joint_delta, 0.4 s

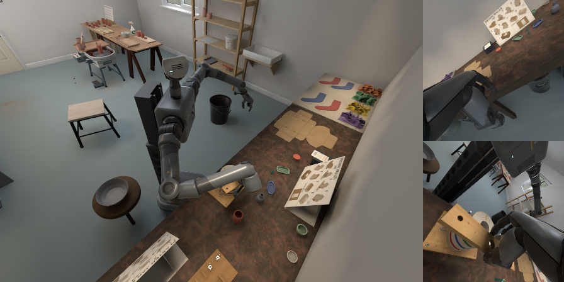R joints 18 72 -9 107 120 -91 -100, 470 -289 997, 23 24 -94, -57 82 7, 22, tips 17 19 123, 26 70 125, 6 45 63, -14 43 56. L joints 13 94 -32 86 126 -39 -47, 519 539 907, 3 -4 -100, -90 44 -5, 31, tips 16 -14 123, 26 -78 125, 6 -44 75, -13 -40 66. Torso joints 681. Base. Camera 356 -843 1859, -7 69 -72, 99 15 4

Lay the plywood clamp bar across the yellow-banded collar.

R509479482607505501539485t504522495i498478493m500500500r500500500 L499501501500501500499499t500500500i500500500m500500500r500500500 B500500500
